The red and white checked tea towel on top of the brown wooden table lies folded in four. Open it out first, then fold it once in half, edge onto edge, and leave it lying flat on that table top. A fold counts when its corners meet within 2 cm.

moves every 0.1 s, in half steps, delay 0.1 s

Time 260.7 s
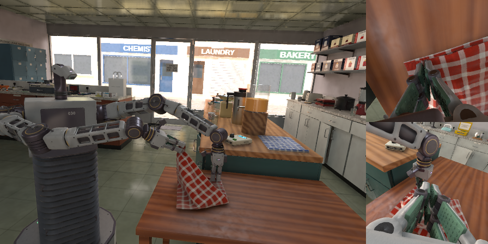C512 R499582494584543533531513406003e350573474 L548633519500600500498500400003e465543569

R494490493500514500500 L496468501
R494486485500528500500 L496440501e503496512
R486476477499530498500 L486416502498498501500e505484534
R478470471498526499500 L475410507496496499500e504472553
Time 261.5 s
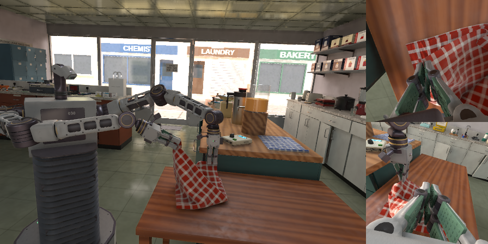C512 R493574484589544512508510401003e343564464 L540608519502600493503493400003e465532588

R454458458494496502500 L443424503485492500500e493494576
R454458458492496502500 L438424502485492498500e487490570
R453456456492496502500 L436422502485490498500
R453456456492496502500 L437422504485490500500
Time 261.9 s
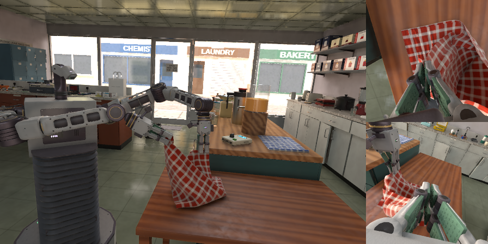C512 R484566475588546511510505401003e335561457 L528592519505598482508482402003e463530607

R453454454492496502500 L436422502485490500500
R451454455492496502500 L435420503485490498500
R449452454492496502500 L433416503483490498500
R448452452493496504500 L431414504484490500500
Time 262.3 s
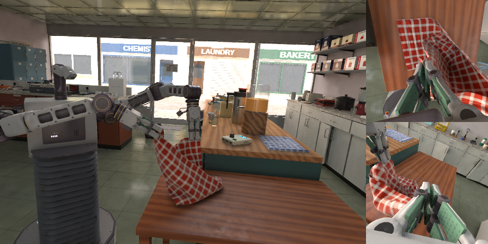C512 R474557465587548511513499401003e327558451 L515575519509595471515470406003e459529621

R450450453493496504500 L433416505484490500500
R454446460492498502500 L434416509484492500500
R458440474495502503500 L436414517484492500500
R461432485495504505500 L440412524484492500500
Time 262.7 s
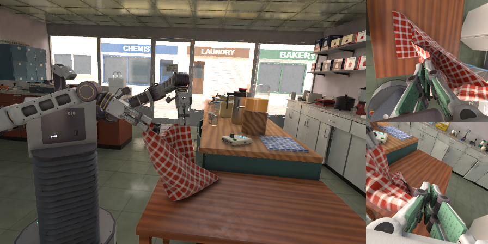C512 R464546456586550510515494401003e320554447 L501558521512591460521458412003e455533632

R463428493495506505500 L441412528482494503500
R465426493495508505500 L442412530483494505500
R465424495495508505500 L442412530483494505500
R465424495495508505500 L442412530482494503500
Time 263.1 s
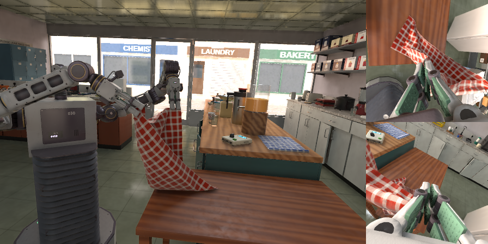C512 R457532454584554505511492401003e317545447 L489539527514585449526448419003e454538639

R465426495497508503500 L444414529484492502500
R465426495497508503500 L442412530484492502500
R463426493495508505500 L441410528482494503500
R464424495495508505500 L442410530482494503500
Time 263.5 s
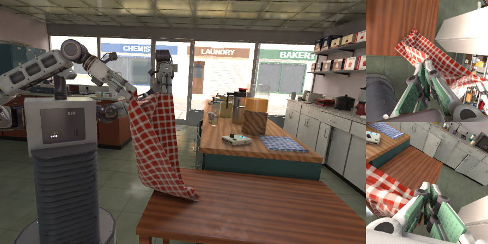C512 R450516452582557499506489401003e315536449 L477521533516578440531438428003e452540643

R466424497495510505500 L442412530482494503500
R466426497495510505500 L442410530482494503500
R465426495495508505500 L444410529482494503500
R467432494497506503500 L447418526484494502500
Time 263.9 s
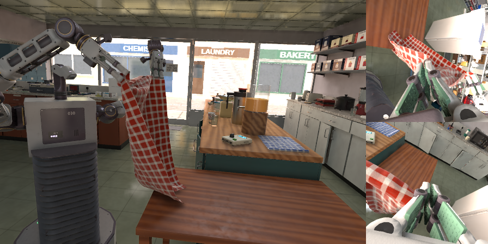C512 R443501451579560492500486401003e315526454 L466503539518570431536430438003e448537646

R472444495497506503500 L454434522486494502500
R480464495 L471456514490496501500
R491484496498504501500 L487480507
hold
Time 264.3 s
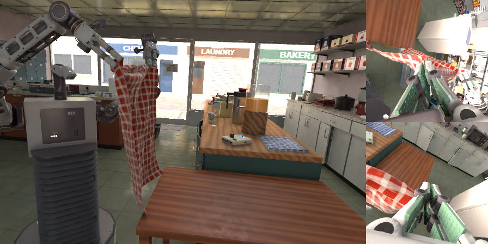C512 R438491451578562489497485401003e315519459 L458491543520564426539425446003e443532648

hold
hold
R495498497
hold
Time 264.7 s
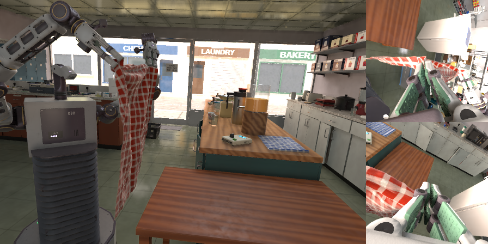C512 R439491451578562488497485401003e315518459 L458491543520564426539425446003e443532649

hold
hold
hold
hold
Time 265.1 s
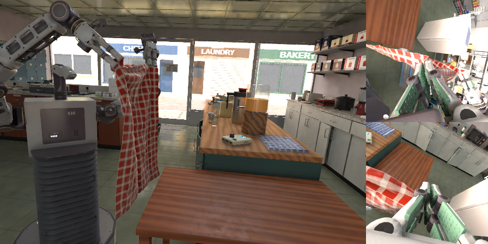C512 R439491451578562488497485401003e315518459 L458491543520564426539425446003e443532649

hold
hold
hold
hold
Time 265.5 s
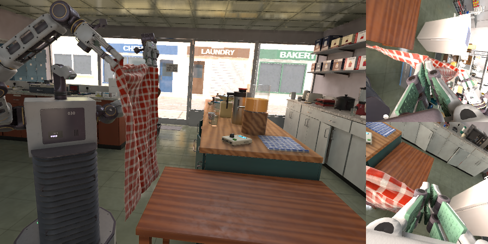C512 R439491451578562488497485401003e315518459 L458491543520564426539425446003e443532649

hold
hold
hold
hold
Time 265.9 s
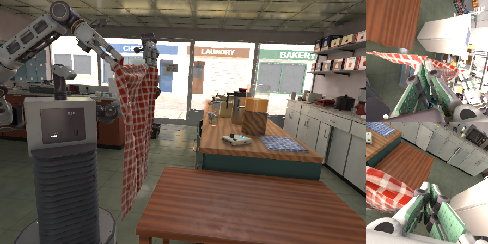C512 R439491451578562488497485401003e315518459 L458491543520564426539425446003e443532649

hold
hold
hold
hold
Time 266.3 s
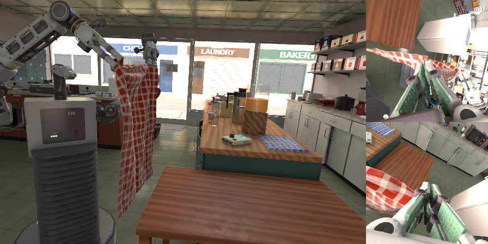C512 R439491451578562488497485401003e315518459 L458491543520564426539425446003e443532649

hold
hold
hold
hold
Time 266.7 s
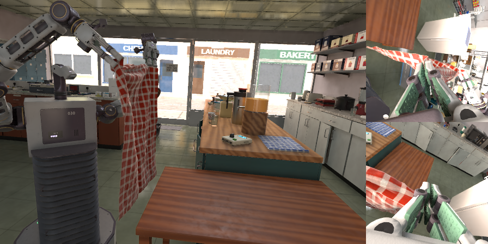C512 R439491451578562488497485401003e315518459 L458491543520564426539425446003e443532649

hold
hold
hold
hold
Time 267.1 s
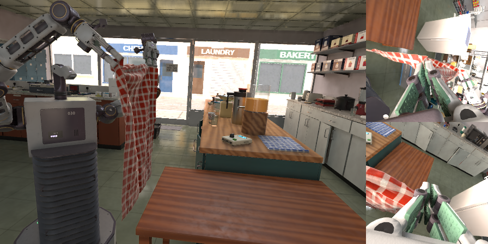C512 R439491451578562488497485401003e315518459 L458491543520564426539425446003e443532649

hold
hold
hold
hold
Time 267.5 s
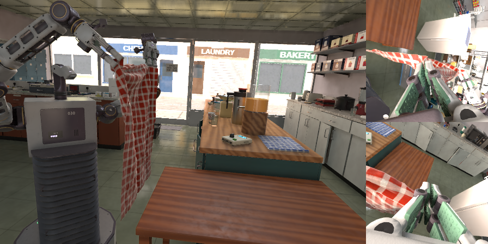C512 R439491451578562488497485401003e315518459 L458491543520564426539425446003e443532649

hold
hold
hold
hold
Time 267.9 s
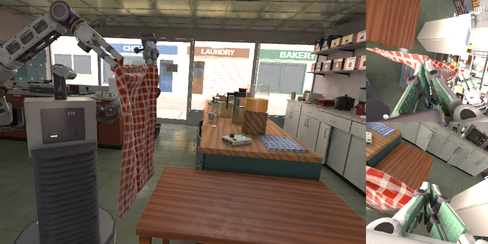C512 R439491451578562488497485401003e315518459 L458491543520564426539425446003e443532649

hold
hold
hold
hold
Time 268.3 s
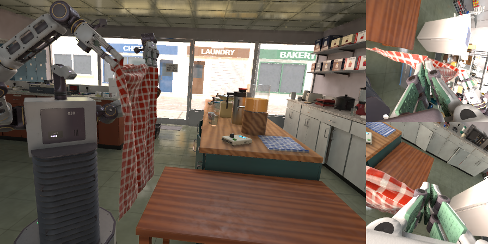C512 R439491451578562488497485401003e315518459 L458491543520564426539425446003e443532649

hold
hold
R511540493504502493500 L512536499510502499500
R525580491509502485500 L527576493518504499500
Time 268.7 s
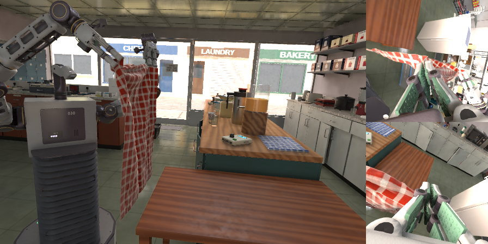C512 R439491451578561488496485401003e315518459 L458491543520564426539426446003e443532649

R533604485512502482500 L536596486521504501500
R532600488512502484500 L536594486521504501500
R529598492512504482500 L533594491523504500500
R530594496512504482500 L531594494523504500500
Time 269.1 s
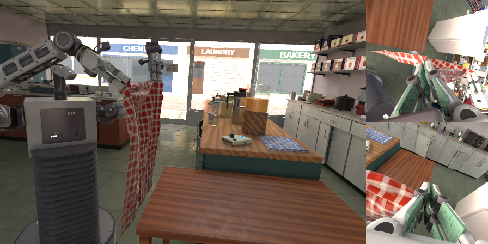C512 R446512449585552491493495400003e311531449 L466511540518574436537434434003e449540647

R530594494512502484500 L533592491521504501500
R531596494510502485500 L536590488521502501500
R533594493507502488500 L544588488519502501500
R534586495 L549584489516504500500
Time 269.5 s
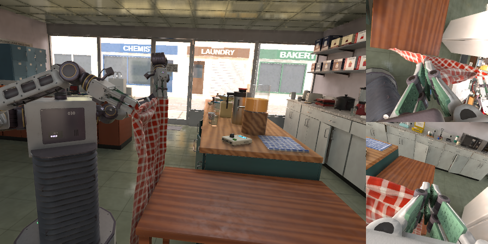C512 R454533447590543493491504401003e309545443 L474532538516584447536445424003e455549643

R534582495501498496500 L553584488515504500500
R534582495 L553582490514504498500
R534582495501500496500 L553580488516504498500
R534582495501500496500 L553582488516504500500
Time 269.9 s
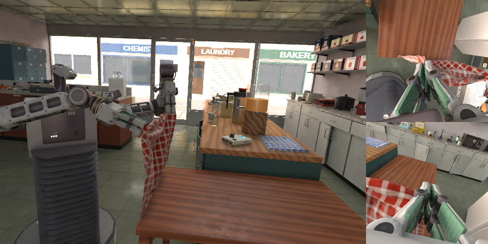C512 R462551446591541494492505400003e312555442 L486550535514589456534454418003e459559639

R533580493501500496500 L551580491514504498500e499486498
R533580493499500496500 L553580490512504499500e498476499
R532576496499500496500 L551576491512504499500e493450498
R528570497501500496500 L546568492512502499500e492434492
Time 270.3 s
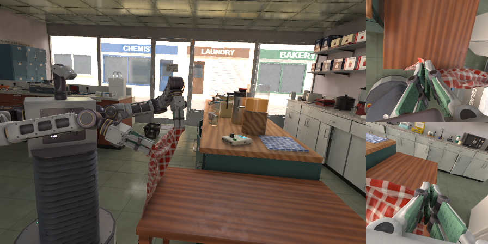C512 R470569444592538495492505400003e317564444 L498568532512593466531464412003e459556638

R525566493 L544564493512502499500
R526566495499500496500 L543564491512504499500
R528566495499500496500 L545564490510504499500
R528562497 L544560488510504499500
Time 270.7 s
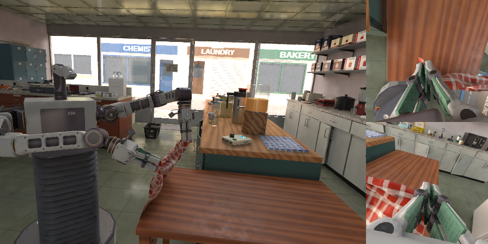C512 R477584443593536495492506400003e321572447 L508584530511596474529472408003e458544636

R524558496501500498500 L544554488508504498500
R520552497 L544550486508506498500
R520548497499500496500e529520523 L545546484506508500500
R520544497 L546542480506508500500
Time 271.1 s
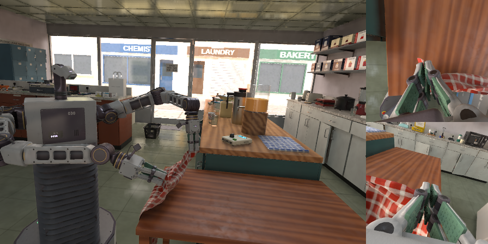C512 R483597442594535496493507400003e327579451 L519597527510598481526479406003e460537627

R518544497 L548542479504508501500
R518544497499502498500 L551544481504508501500
R518546497 L551546481504508501500
R520550497501500496500 L554548478506510500500e514496403
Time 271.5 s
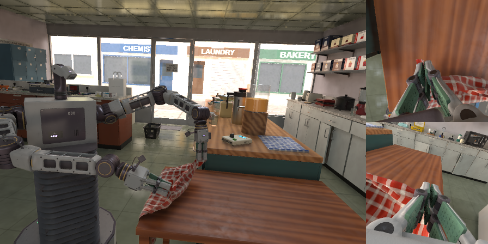C512 R488608441594533495492506400003e332583456 L530607523507599485520483404003e463535613

R521552494 L556550477506510500500e511496385
R519550495 L557548473506510498500e508508380
R518544497 L558544470503512497500e506528387
R512538499498502499500 L559538466502514491500e501538392
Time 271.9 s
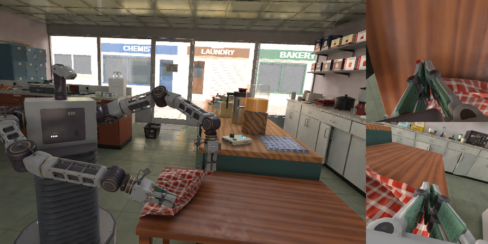C512 R493620440595532496493508401003e339590465 L543620518504599489514488402003e466535593

R505530503 L561530455495518481500e502544413
R496520501499500498500 L559520449491520473500
R493510504 L550512454491518475500e501544448
R493504504500500500500 L535506466493512481500e495528450
